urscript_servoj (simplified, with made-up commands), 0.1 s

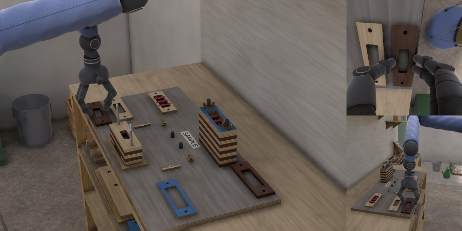R joints 101 1 -113 106 -65 4 15, 591 181 50, 0 0 -100, -100 1 0, 43, tips 0 -33 177, 15 32 178, -15 32 178. Torso joints 737. Base. Camera 200 -1721 1025, 30 83 -47, 93 -36 -3
servoj([1.7674, 0.0090, -1.9768, 1.8576, -1.1321, 0.0690, 0.2645])
rq_move(184)
set_thumb([0.000, -0.033, 0.177])
set_index([0.015, 0.032, 0.178])
set_middle([-0.015, 0.032, 0.178])
set_torso([0.737])
set_base([0.000, 0.000, 0.0000])

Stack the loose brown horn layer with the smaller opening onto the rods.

rq_move(194)
set_thumb([0.000, -0.028, 0.177])
set_index([0.015, 0.028, 0.178])
set_middle([-0.015, 0.027, 0.178])
set_base([0.000, 0.000, 0.0001])
